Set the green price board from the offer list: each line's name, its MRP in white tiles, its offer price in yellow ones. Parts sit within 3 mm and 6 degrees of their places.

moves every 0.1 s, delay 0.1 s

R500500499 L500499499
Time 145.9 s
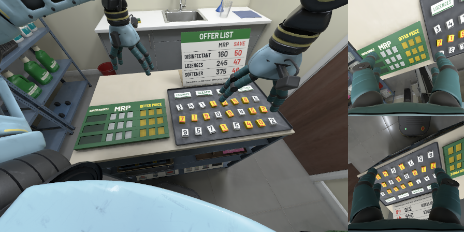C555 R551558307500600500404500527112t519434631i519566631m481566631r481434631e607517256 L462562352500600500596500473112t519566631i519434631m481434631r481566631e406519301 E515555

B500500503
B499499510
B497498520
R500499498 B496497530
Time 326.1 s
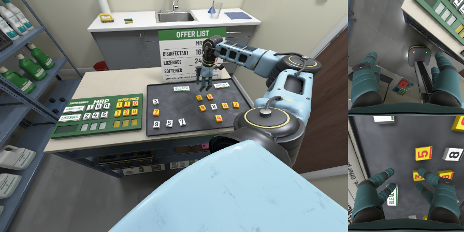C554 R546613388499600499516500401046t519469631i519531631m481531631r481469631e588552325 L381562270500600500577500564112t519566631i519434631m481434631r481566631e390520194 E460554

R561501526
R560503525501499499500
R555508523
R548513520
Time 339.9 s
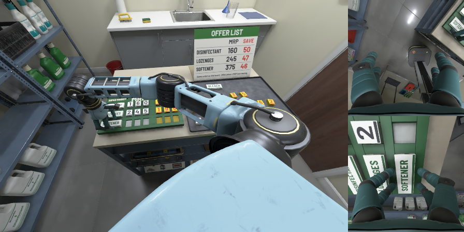C554 R422619327500600500511500401046t519469631i519531631m481531631r481469631e499564324 L381562269500600500577500564112t519566631i519434631m481434631r481566631e391520194 E460554

R528483511500499500500
R540486517
R551491522500498500500
R557495524500498500500
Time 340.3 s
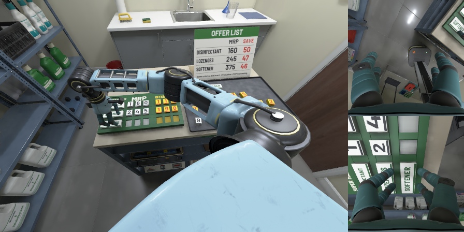C554 R431613332500600500512500401046t519469631i519531631m481531631r481469631e511564332 L381562269500600500577500564112t519566631i519434631m481434631r481566631e391520194 E460554

R560498524500497500500
R561499525499497499500
R561500525499497499500
R560501525499496499500
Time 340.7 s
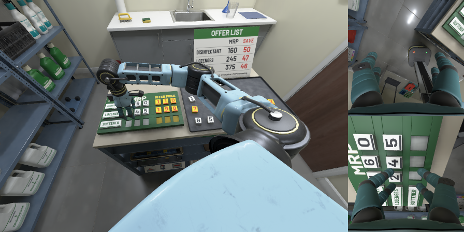C554 R449612339499600501515501401046t519469631i519531631m481531631r481469631e526565338 L381562269500600500577500564112t519566631i519434631m481434631r481566631e390520194 E460554

R560501525500496499500
R560500525500496499500
R560500525500496499500
R560500525500496499500
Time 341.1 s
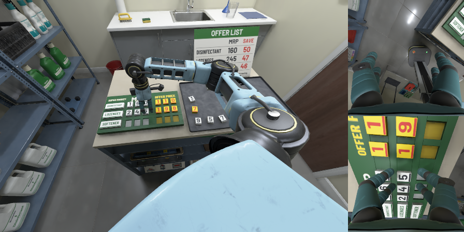C554 R472613349499600500520500402046t519469631i519531631m481531631r481469631e551564340 L381562269500600500577500564112t519566631i519434631m481434631r481566631e390520194 E460554

R560500525500497499500
R560500524500497499500
R559500524500497499500
R559500524500496499500
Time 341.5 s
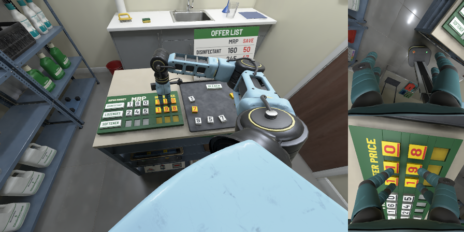C554 R490613357499600500524501403046t519469631i519531631m481531631r481469631e565561337 L381562269500600500577500564112t519566631i519434631m481434631r481566631e390520194 E460554

R559500524500496500500
R559500524500497500500 L500500499
R558501524500497500500
R556505523500498499500
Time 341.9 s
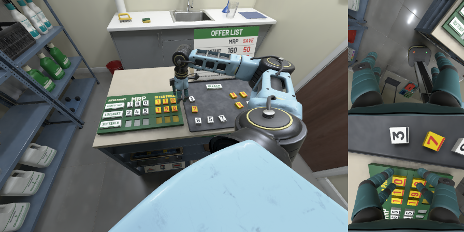C554 R511613366499600500528500404046t519469631i519531631m481531631r481469631e580556331 L381562270500600500577500564112t519566631i519434631m481434631r481566631e390520194 E460554

R551510521500498499500
R541515516
R527517511
R515516505
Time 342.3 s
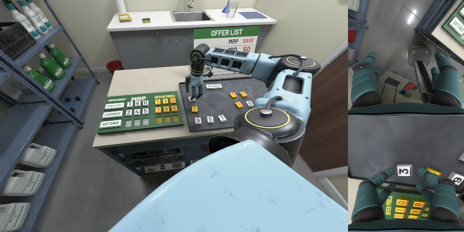C554 R529616373499600500530500405046t519469631i519531631m481531631r481469631e588552325 L380562270500600500577500564112t519566631i519434631m481434631r481566631e390520194 E460554

hold
R502504499
hold
hold
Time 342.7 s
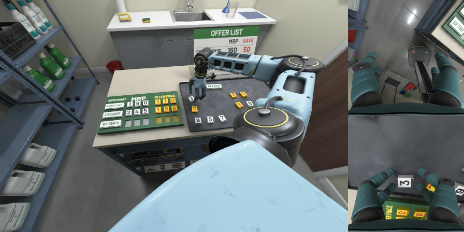C554 R533621375500600500530500405046t519469631i519531631m481531631r481469631e589552324 L380562270500600500577500564112t519566631i519434631m481434631r481566631e390520194 E460554

R500499499
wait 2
R499499499
hold
R499499499
hold
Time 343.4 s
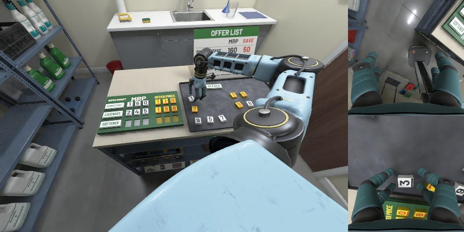C554 R533621375500600500530500405046t519469631i519531631m481531631r481469631e589552324 L380562270500600500577500564112t519566631i519434631m481434631r481566631e390520194 E460554

hold
hold
R499503498
R498506498
R498511498
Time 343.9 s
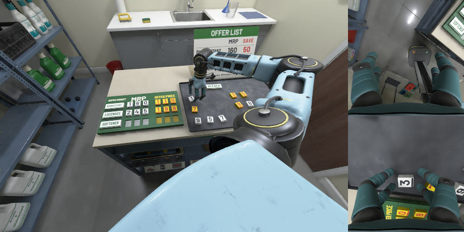C554 R532622375500600500530500405046t519469631i519531631m481531631r481469631e588553324 L380562270500600500577500564112t519566631i519434631m481434631r481566631e390520194 E460554

R499513499
R500510499
hold
hold
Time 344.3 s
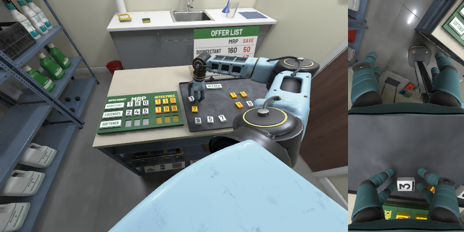C554 R532625375500600500530500405046t519469631i519531631m481531631r481469631e588554325 L380562270500600500577500564112t519566631i519434631m481434631r481566631e390520194 E460554

hold
Rt500505500i500495500m500495500r500505500
hold
Rt500505500r500505500
Rt500508498i500489498m500489498r500511498
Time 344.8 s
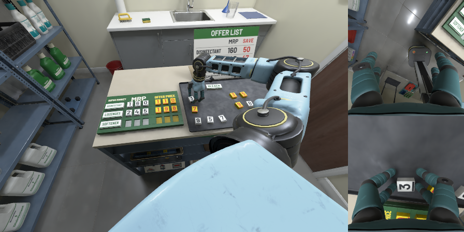C554 R532625375500600500530500405037t519473631i519527631m481527631r481473631e588554325 L380562270500600500577500564112t519566631i519434631m481434631r481566631e390520194 E460554

R500498498t500514495i500479493m500478493r500522493
R500491498t500499500i500501500m500499500r500501500
R498482498
R490473494
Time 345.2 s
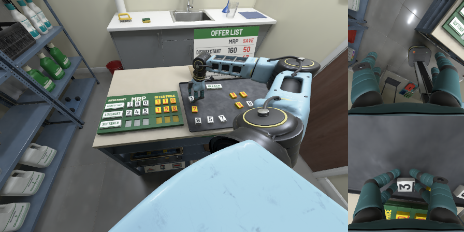C554 R532623375500600500530500405027t519477630i519520630m481527631r481473631e588553324 L380562270500600500577500564112t519566631i519434631m481434631r481566631e390520194 E460554

R478469487500501500500r500502500
R464474480500502500500m500498500
R453482474500503500500
R447490471500503500500m500497500
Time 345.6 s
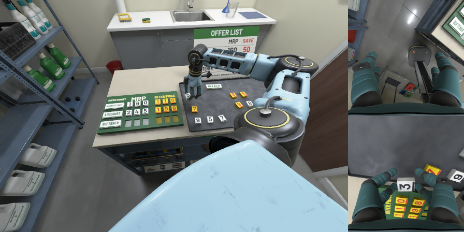C554 R521614369500600500528500404035t519474631i519525631m481527631r481473631e585554327 L380562270500600500577500564112t519566631i519434631m481434631r481566631e390520194 E460554

R444495469500503500500r500503499e469513520
R444498469500504500500e466512520
R444499469500504500500m500497499
R444499469500505501500m500496499r500503499
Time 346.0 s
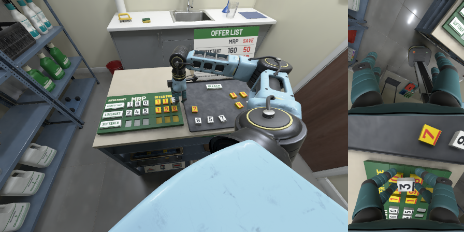C554 R504613360500600501525500403035t519474631i519525631m481527632r481473631e577557332 L380562270500600500577500564112t519566631i519434631m481434631r481566631e390520194 E460554

R445499469499505501500r500504499
R444499469500505501500
R445499469500504500500m500496499
R444499469500504500500
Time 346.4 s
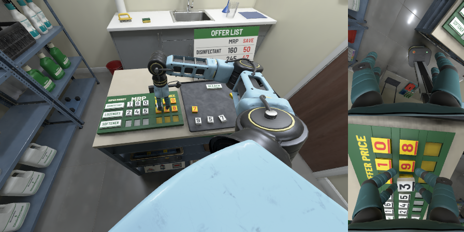C554 R481613348500600500518500402035t519474631i519525631m481527631r481473631e557563339 L381562270500600500577500564112t519566631i519434631m481434631r481566631e390520194 E460554

R445500469500504501500
R445500470500504501500
R446502470500504501500m500495499r500505499
R449504472500503501500
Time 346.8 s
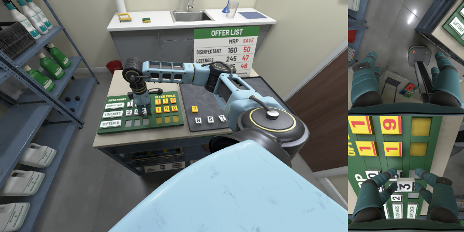C554 R462613338501600500513500401035t519474631i519525631m481526631r481473631e537566340 L381562269500600500577500564112t519566631i519434631m481434631r481566631e390520194 E460554

R456507475500502501500
R468511482
R480512489
R491509494
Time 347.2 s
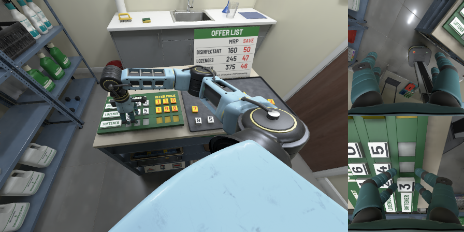C554 R449616331501600500511500401035t519474631i519525631m481526631r481473631e525568337 L381562269500600500577500564112t519566631i519434631m481434631r481566631e391520194 E460554

Rr500506500
Rm500494499
R502500500
Rr500506499
